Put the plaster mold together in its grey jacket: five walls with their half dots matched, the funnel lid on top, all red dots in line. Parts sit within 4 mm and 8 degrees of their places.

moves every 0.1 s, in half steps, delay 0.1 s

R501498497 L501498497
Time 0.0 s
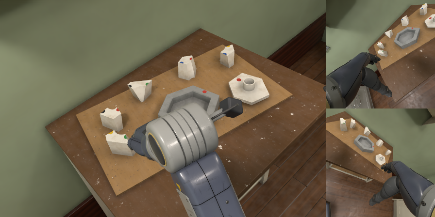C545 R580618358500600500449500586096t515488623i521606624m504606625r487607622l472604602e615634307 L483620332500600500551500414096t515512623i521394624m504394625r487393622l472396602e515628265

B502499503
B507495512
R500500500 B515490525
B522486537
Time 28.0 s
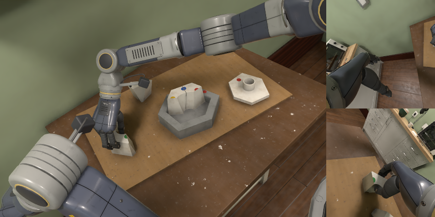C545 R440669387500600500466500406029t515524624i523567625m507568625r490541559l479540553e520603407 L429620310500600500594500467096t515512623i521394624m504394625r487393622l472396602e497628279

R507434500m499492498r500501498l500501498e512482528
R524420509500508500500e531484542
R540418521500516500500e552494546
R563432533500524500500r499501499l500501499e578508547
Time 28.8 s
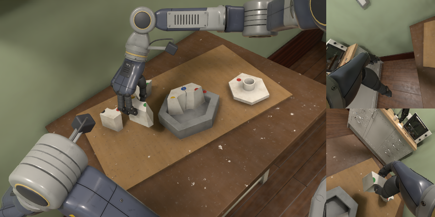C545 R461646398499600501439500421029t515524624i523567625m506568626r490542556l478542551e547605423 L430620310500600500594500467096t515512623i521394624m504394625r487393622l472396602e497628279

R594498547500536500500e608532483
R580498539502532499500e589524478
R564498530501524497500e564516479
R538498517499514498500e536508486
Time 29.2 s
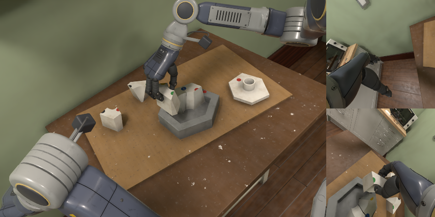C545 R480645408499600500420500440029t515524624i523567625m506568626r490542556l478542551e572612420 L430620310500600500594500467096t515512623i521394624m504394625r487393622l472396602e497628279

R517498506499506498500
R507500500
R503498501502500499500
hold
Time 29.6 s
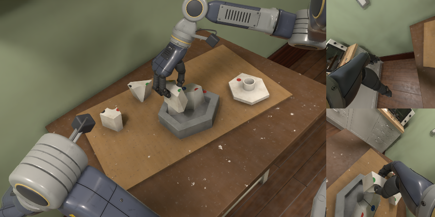C545 R484646410500600500417500444029t515524624i523567625m506568626r490542556l478542551e578614417 L429620310500600500594500467096t515512623i521394624m504394625r487393622l472396602e497628279

hold
R502498496
hold
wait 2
R502502499502496496500
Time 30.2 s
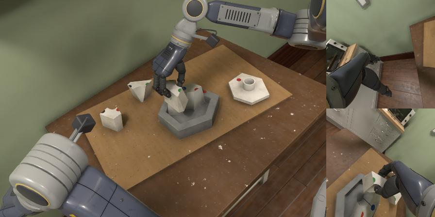C545 R484646410500600500417500444029t515524624i523567625m506568626r490542556l478542551e578613417 L430620310500600500594500467096t515512623i521394624m504394625r487393622l472396602e497628279

R501510502504494495500
R500524500502494496500
R501536497
R502542496
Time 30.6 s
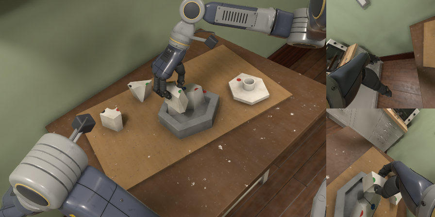C545 R484649411503600502419503441029t515524624i523567625m506568626r490542556l478542551e576613418 L430620310500600500594500467096t515512623i521394624m504394625r487393622l472396602e497628279

R502544499
R501540497
R500532496
R498524497e499504498
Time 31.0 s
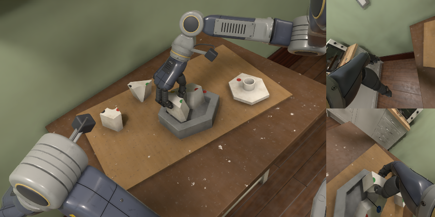C545 R484659411503600502420503441029t515524624i523567625m506568626r490542556l478542551e577617414 L430620310500600500594500467096t515512623i521394624m504394625r487393622l472396602e497628279

R499520494
R500512496
R500510496
R501508497
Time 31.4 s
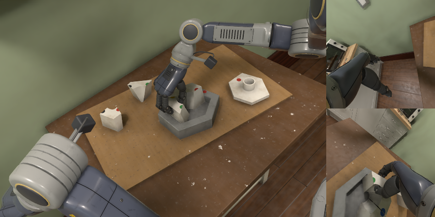C545 R484664410503600502420504441029t515523624i523567625m506568626r490542556l478542551e576618413 L429620310500600500594500467096t515512623i521394624m504394625r487393622l472396602e497628279

R501504497
R501502497
hold
R501498497
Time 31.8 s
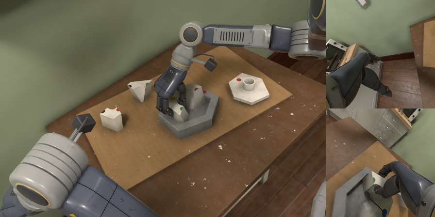C545 R484666410503600502420504441029t515523624i523566625m506567626r490542556l478542551e576618413 L430620310500600500594500467096t515512623i521394624m504394625r487393622l472396602e497628279

hold
Rt501511498i500495499m500495498r500501500
Rt500504500i500498500m500498500r500501500
Rt500499500i500501500m500501500r500499500
Rt500498500i500502500m500502500r500499500
R502498499t500497500i500504500m500504500
Rt500497500i500505500m500505500
Rt500495500i500506500m500507500r500500503l500498504
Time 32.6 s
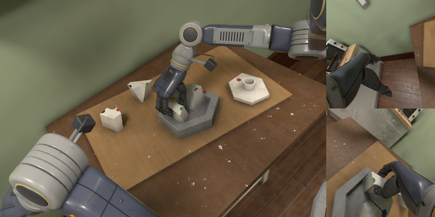C545 R484665410503600502420504441035t515520624i524569625m506570626r490542556l478542551e576618413 L430620310500600500594500467096t515512623i521394624m504394625r487393622l472396602e497628279

Rt500498500i500505500r500499504l500499503
Rr500499507l501498506
R501496497t500501500i500502500l501499502
R501488497r500499504l500500502
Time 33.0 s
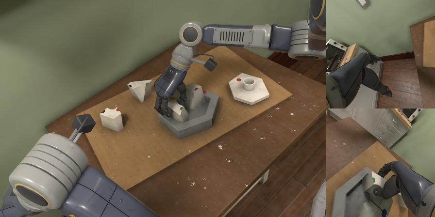C545 R484665410503600502420504441043t515517624i524575625m506576626r490541562l478540555e576618413 L430620310500600500594500467096t515512623i521394624m504394625r487393622l472396602e497628279

R502476499t500495500i500506500m500505500r500499503l500500502
R502460499t500487500i500514500m500513499r500500502
R501454497500502500500t500486500i500515500m500514499r500500502
R496466498500506500500m500510500l501500502
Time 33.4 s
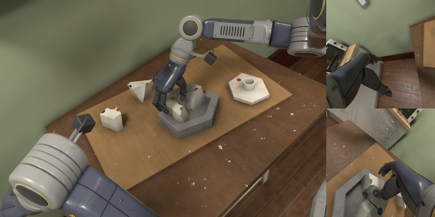C545 R483659410503600502419503441059t515510625i524584625m506584625r490540565l478540558e576617414 L430620310500600500594500467096t515512623i521394624m504394625r487393622l472396602e497628279

R485480497500512500500t500495500i500504500
R465490499500526500500
R445496502501540502500l500499501e470500504
R429498502499552503500e460502502
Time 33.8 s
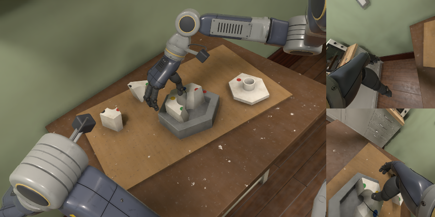C545 R478655411503600501411504454074t515502624i524591625m506591626r490540566l479540559e574616415 L430620310500600500594500467096t515512623i521394624m504394625r487393622l472396602e497628279

R420498502499560503500
R417500500501562502500
R415498501502564503500
R416498502502564503500
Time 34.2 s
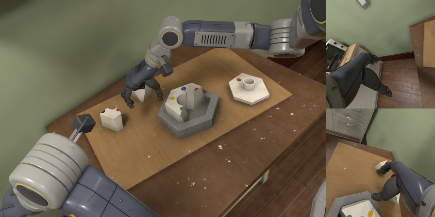C545 R460655412503600500400503497074t515502625i524591625m506591626r490540566l478539560e563617415 L430620310500600500594500467096t515512623i521394624m504394625r487393622l472396602e497628279

R416500502502564503500
R418500501502564503500e408484484
R422502501502560503500e408476481
R434508501504550502500
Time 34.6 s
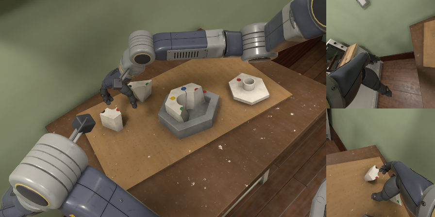C545 R441655412501600499410502544074t515502625i524591625m506591626r490540566l478539560e544615412 L429620310500600500594500467096t515512623i521394624m504394625r487393622l472396602e497628279

R452514500504536502500
R473514502501522502500
R489508502501512502500
hold
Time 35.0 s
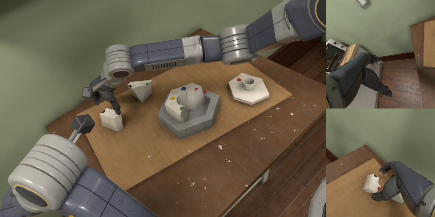C545 R431658413500600500423501564074t515502625i524591625m506591626r490540566l478539560e531612408 L429620310500600500594500467096t515512623i521394624m504394625r487393622l472396602e497628279

hold
hold
hold
R502514499
R502528499t500504500i500496500m500496500
